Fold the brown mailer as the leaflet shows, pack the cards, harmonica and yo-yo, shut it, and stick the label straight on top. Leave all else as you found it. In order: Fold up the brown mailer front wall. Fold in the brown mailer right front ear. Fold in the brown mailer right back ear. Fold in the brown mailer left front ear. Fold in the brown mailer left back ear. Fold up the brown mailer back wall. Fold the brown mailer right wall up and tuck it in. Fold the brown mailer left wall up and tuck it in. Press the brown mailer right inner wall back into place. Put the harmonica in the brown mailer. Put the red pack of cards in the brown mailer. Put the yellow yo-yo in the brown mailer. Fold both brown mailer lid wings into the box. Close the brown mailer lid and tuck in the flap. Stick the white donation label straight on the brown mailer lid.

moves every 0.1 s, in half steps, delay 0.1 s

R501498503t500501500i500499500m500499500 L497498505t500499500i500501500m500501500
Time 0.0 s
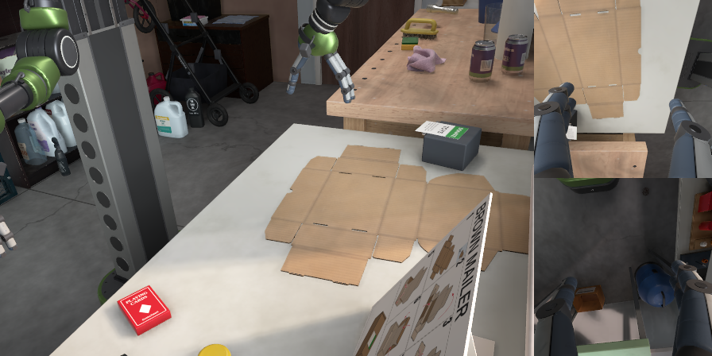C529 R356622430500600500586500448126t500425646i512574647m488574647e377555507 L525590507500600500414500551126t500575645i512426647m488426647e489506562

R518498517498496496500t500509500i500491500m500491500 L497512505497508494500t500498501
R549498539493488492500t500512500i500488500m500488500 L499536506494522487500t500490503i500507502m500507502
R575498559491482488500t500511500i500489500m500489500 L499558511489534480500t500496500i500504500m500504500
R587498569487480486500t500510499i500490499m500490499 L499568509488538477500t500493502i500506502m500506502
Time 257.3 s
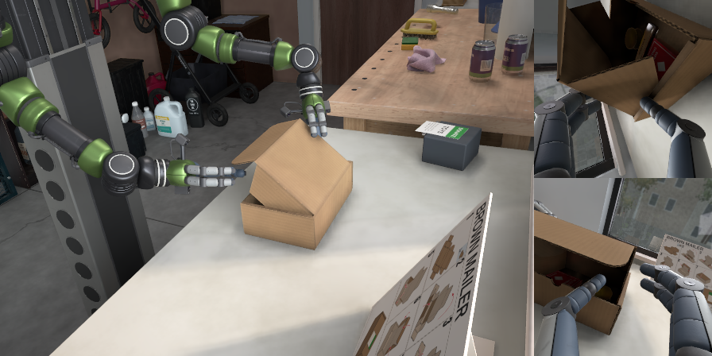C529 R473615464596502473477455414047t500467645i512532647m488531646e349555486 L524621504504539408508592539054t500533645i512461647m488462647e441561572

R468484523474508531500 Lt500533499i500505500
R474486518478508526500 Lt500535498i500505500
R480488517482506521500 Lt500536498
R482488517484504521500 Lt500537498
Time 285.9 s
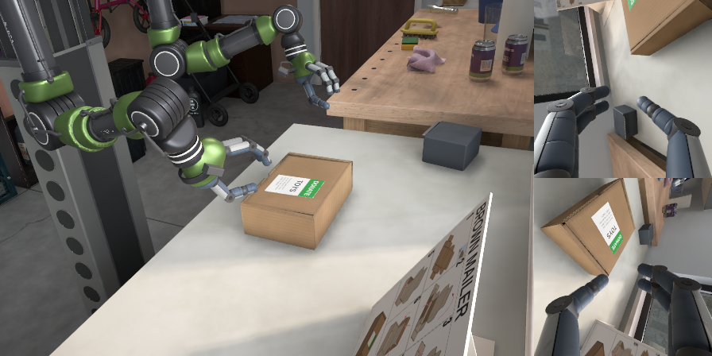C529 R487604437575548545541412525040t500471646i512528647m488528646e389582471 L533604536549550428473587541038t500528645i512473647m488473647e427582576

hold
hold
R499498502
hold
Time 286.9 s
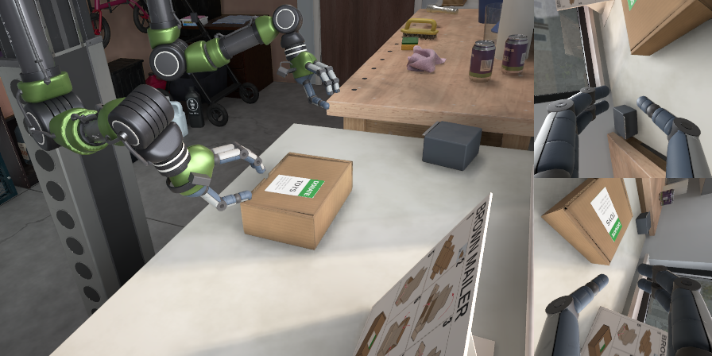C529 R486603433577547543541412523040t500471646i512528647m488528646e389582470 L533604536549550428472587541038t500528645i512473647m488473647e427582576

L497498500
hold
hold
hold
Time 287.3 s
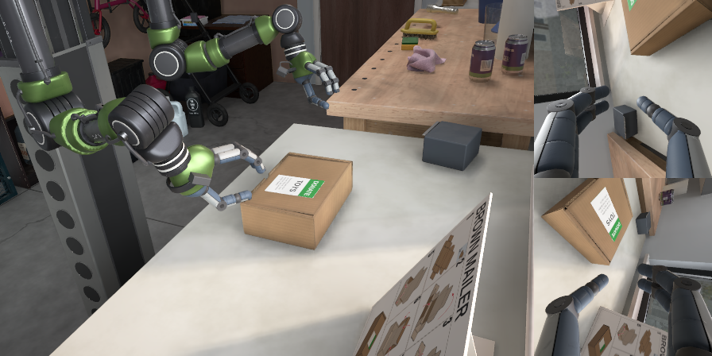C529 R486603433577547543541412523040t500471646i512528647m488528646e389582470 L533604536549550428472587541038t500528645i512473647m488473647e427582576

hold
hold
hold
hold
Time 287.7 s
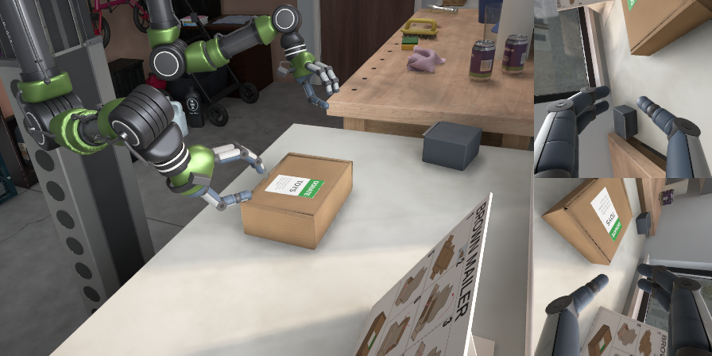C529 R486603433577547543541412523040t500471646i512528647m488528646e389582470 L533604536549550428472587541038t500528645i512473647m488473647e427582576

done
